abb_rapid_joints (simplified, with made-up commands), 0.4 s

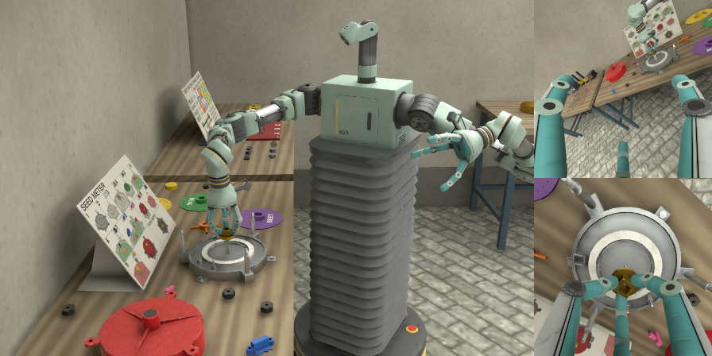R joints 83 20 -81 55 123 -117 39, 623 -179 107, -8 1 -100, 82 56 -6, 20, tips 0 -16 144, 18 11 146, -16 6 144. L joints -28 60 61 135 -87 68 -132, 364 341 332, 71 -64 -29, -69 -72 -11, 142, tips 0 82 147, 71 -41 147, -71 -41 147. Torso joints 373. Base. Camera 1769 741 844, -77 -52 -37, -55 84 -3
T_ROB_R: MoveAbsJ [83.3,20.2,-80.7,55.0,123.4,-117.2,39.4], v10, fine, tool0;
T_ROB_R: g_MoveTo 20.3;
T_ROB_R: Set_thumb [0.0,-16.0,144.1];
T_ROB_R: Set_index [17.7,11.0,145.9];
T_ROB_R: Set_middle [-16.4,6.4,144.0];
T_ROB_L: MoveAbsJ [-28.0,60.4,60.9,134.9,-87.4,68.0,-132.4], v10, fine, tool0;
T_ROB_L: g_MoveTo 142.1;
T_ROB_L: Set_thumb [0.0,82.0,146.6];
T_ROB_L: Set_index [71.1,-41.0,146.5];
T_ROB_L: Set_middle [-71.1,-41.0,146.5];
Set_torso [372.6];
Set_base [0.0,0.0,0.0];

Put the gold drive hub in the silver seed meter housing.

T_ROB_R: MoveAbsJ [81.0,19.7,-80.3,53.9,120.5,-114.8,37.2], v50, fine, tool0;
T_ROB_R: g_MoveTo 5.4;
T_ROB_R: Set_thumb [-1.0,-13.0,143.1];
T_ROB_R: Set_index [1.1,4.1,137.8];
T_ROB_R: Set_middle [0.5,3.4,136.0];
Set_base [0.1,0.1,0.0];
